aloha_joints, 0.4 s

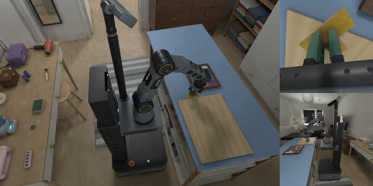R joints -8 13 119 9 54 59, 418 58 87, -11 14 -98, 84 55 -1, 13. Torso joints 444. Base. Camera -7 -612 1070, 5 59 -81, 99 -13 -3
[-0.144, 0.222, 2.075, 0.164, 0.937, 1.035, 0.14, 0.444, 0.000, 0.000, 0.000]

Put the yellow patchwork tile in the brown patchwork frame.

[-0.345, 0.450, 1.756, 0.198, 0.928, 1.640, 0.00, 0.444, 0.000, 0.000, 0.000]
